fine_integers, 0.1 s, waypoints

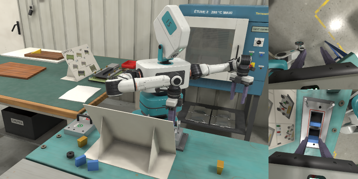R 400 -122 992, 1 -1 -100, -74 68 -1, 47. L 310 400 1027, 0 0 -100, 97 24 0, 64. Base. Camera 1341 -697 1622, -87 33 -37, 35 94 1
40048,-12156,99183,-12576,28696,-177,4726,31013,39973,102699,-19402,-24680,32,6389,0,0,0

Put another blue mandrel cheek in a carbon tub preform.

40195,-12048,97297,-12591,28690,-165,3626,31033,40008,102682,-19498,-24635,123,6389,-30,-1,-3
